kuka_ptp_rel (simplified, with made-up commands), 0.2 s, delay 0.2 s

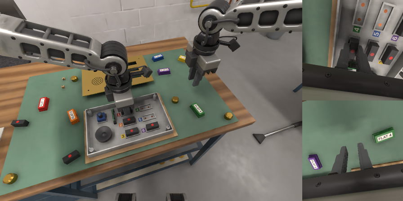R joints 101 33 -113 92 -82 73 -51, 476 -152 89, 0 0 -100, -95 -30 0, 23. L joints 95 28 -114 110 -93 68 8, 383 86 40, 0 0 -100, -96 -30 0, 15. Torso joints 425. Base. Head 0 53. Camera 114 0 449, 60 0 -80, 0 -100 0

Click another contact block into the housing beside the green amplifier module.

R: PTP_REL {A1 -0.09, A2 -0.09, A3 0.02, A4 -0.29, A5 0.09, A6 0.03, A7 -0.21}
L: PTP_REL {A1 -0.81, A2 -0.32, A3 -0.36, A4 -0.70, A5 -0.63, A6 -0.52, A7 -0.10}
L: GRIP(0.0)
